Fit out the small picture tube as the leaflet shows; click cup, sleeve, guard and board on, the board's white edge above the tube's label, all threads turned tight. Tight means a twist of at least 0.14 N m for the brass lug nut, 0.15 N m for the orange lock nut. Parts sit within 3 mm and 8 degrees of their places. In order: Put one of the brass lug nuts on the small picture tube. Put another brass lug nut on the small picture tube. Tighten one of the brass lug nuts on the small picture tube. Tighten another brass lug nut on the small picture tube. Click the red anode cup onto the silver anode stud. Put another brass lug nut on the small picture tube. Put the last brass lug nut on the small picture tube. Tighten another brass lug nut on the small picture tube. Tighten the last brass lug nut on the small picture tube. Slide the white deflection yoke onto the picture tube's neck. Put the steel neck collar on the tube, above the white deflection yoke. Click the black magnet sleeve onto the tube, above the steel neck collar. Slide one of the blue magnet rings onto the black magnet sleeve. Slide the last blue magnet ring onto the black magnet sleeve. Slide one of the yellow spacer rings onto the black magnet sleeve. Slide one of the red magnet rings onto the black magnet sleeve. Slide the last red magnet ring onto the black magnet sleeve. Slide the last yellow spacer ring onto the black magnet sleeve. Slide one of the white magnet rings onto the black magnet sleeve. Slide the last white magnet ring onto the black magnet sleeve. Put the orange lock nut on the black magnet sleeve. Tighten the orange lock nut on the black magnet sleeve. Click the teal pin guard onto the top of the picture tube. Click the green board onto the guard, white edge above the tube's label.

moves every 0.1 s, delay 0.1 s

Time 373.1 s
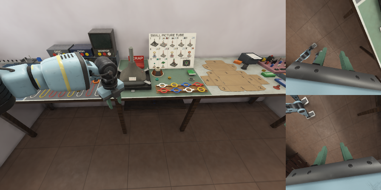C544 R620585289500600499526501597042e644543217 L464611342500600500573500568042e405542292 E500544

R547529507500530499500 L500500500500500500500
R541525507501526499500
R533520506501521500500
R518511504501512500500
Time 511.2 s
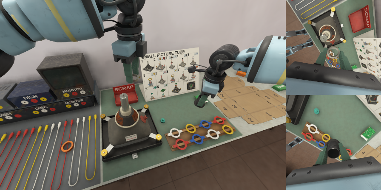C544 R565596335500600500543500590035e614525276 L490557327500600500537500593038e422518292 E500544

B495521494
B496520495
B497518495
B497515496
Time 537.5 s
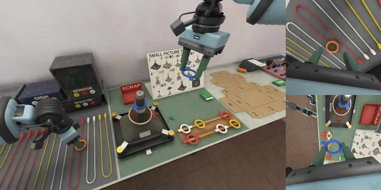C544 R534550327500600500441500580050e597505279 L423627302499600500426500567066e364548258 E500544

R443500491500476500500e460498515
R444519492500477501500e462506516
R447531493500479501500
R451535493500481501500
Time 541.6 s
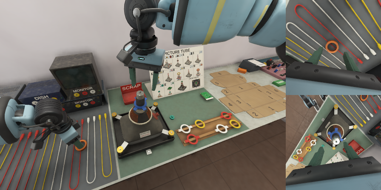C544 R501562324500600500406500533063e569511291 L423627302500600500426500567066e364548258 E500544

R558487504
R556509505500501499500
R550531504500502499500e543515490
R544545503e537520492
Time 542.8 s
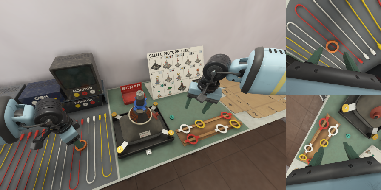C544 R560604328500600500408500539063e614531277 L423627302499600500426500567066e364548258 E500544

R537548503500501499500
R531539503
R522529502501501500500
R512516500
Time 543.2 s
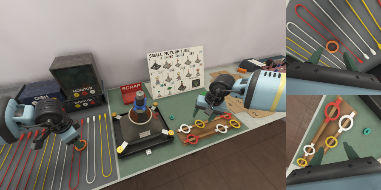C544 R575623329501600500408500540063e620541273 L423627302499600500426500567066e364548258 E500544

hold
hold
hold
hold
hold
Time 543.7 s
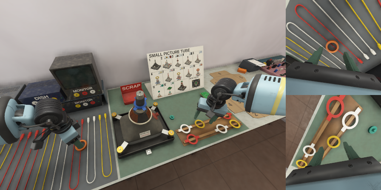C544 R577626329500600501409500541063e621543272 L423627302499600500426500567066e364548258 E500544

hold
R499511501499500500500
R499522501e494507506
R499524500
R499518500
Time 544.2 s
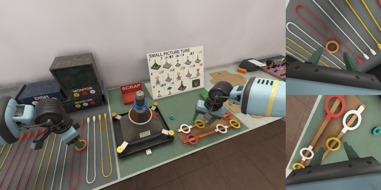C544 R576632330500600500409500541063e620545273 L423627302499600500426500567066e364548258 E500544

R500511500
R500503500
hold
hold
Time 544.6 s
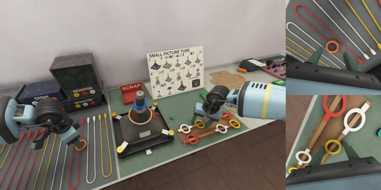C544 R576636329500600500409500541063e619547274 L423627302499600500426500567066e364548258 E500544

hold
R500500500500500500475
hold
hold
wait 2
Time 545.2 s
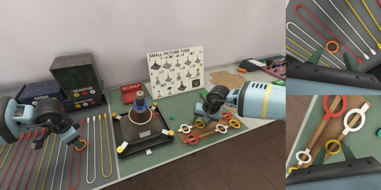C544 R576636329500600500409500541050e619547274 L423627302499600500426500567066e364548258 E500544

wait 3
R499481500500499500500
R495460500500497500500
R483450498500495500500
R470449496499494500500e493474505
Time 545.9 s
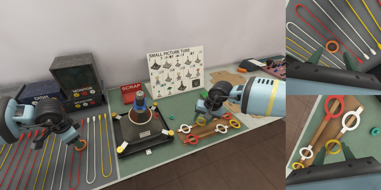C544 R575627329500600500408500539050e620543273 L423627302499600500426500567066e364548258 E500544

R463448496499493500500
R463448496500492500500
R463449496500492500500
R463448496500493500500
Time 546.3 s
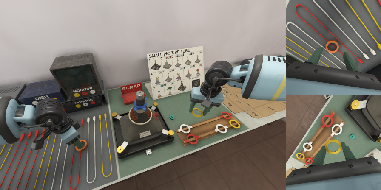C544 R561605328500600500404500529050e616533276 L423627302499600500426500567066e364549258 E500544

R463448496500493500500e478473510
R463448496500492500500e476472509
R463448496499492500500e473473509
R463448496499493500500
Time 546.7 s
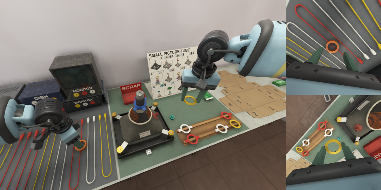C544 R544581326501600500402501518050e607521280 L423627302499600500426500567066e364548258 E500544

R463449496500493500500
R461453496500492501500
R453465495500491501500
R445483494500491500500e454487511
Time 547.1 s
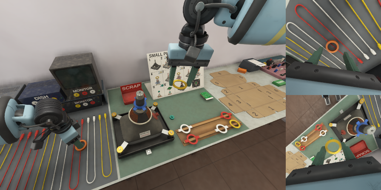C544 R528559324500600500400500507050e593511284 L423627302499600500426500567066e364548258 E500544

R442505494500492500500e453495512
R445520494500493500500
R457525496500494500500
R469521497500496501500
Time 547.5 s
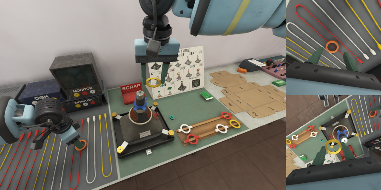C544 R504559321501600499400501494050e574509289 L423627302499600500426500567066e364548258 E500544

R485513498500498501500
hold
hold
hold
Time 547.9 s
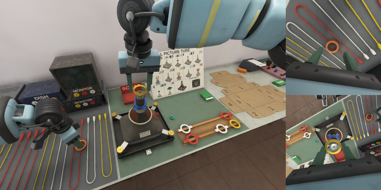C544 R495565320500600499400500490050e567512291 L423627302499600500426500567066e364548258 E500544

hold
hold
R500500500
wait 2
R499508506501499500500
R499517511
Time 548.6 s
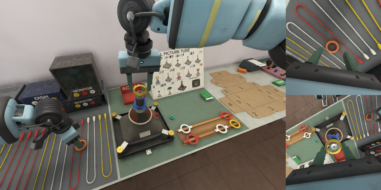C544 R495565321500600500401500490050e567512291 L423627302499600500426500567066e364548258 E500544

R499523508
R499524503
R500519500
R500516499e502504501
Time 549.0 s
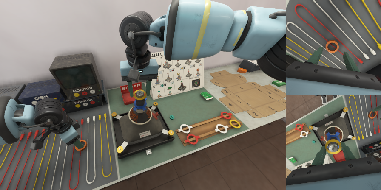C544 R495575323500600500401500489050e566517293 L423627302499600500426500567066e364548258 E500544

R500518499
R500521500
R500518500
R500511500
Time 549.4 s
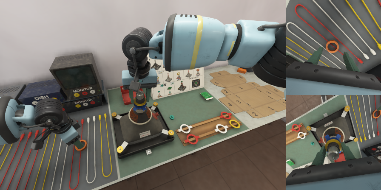C544 R495583323500600500401500489050e566520294 L423627302499600500426500567066e364548258 E500544

R500505500
R500502500
hold
hold
R500500500500500500514
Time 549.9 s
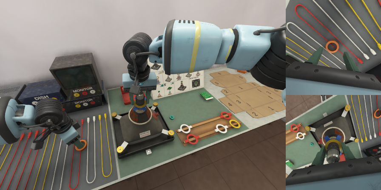C544 R495585323500600500401500489050e566522295 L423627302499600500426500567066e364548258 E500544

hold
hold
hold
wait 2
R500481500
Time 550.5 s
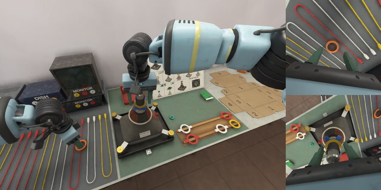C544 R495585323500600500401500489064e566522295 L423627302499600500426500567066e364548258 E500544

R500463500
R500454500500501500500
R503454499500503500500e500476491
R521456495500505500500
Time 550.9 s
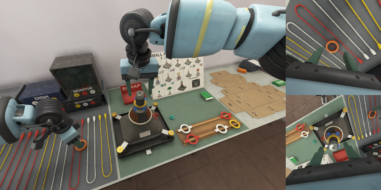C544 R495570323500600500400500490064e566516293 L423627302499600500426500567066e364548258 E500544

R541463490500507500500
R554483488500509500500
R556505487500511500500e553499485
R547529489500510499500
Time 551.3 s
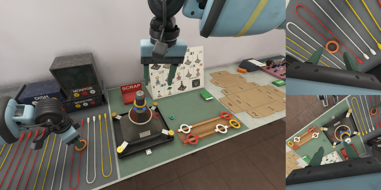C544 R513558319500600501400500502064e580508288 L423627302499600500426500567066e363548258 E500544

R538546491500509499500
R534555492499509500500
R533556492499509500500e531525493
R534556492500508500500e528523491
